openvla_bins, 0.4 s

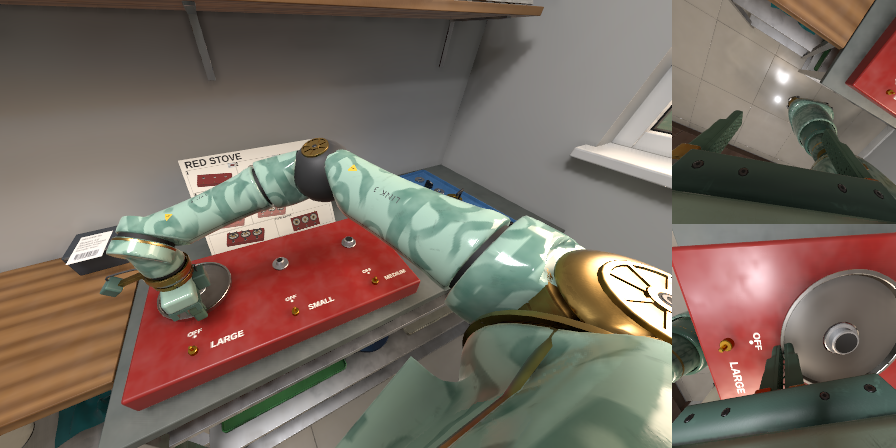R -289 186 476, -1 77 64, -55 -54 64, 4. L -460 242 83, 0 77 64, 76 -42 50, 110. Base. Head -41 40. Camera 534, 0 -77 -64

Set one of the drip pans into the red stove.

128 129 128 128 128 128 45 128 128 128 128 128 128 255 128 128 128 128 128
